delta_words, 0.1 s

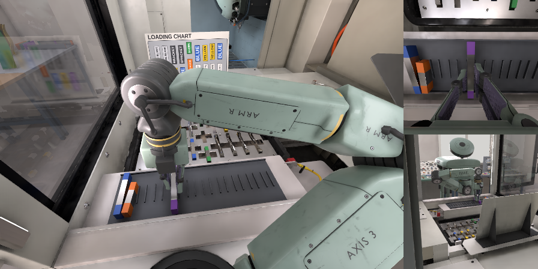R -70 350 222, 0 100 0, 99 0 14, 14. Base. Head -8 41. Camera 542, 0 66 75, 100 0 0

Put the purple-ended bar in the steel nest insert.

R left 5 up 24 away 14 close 14 B500500500
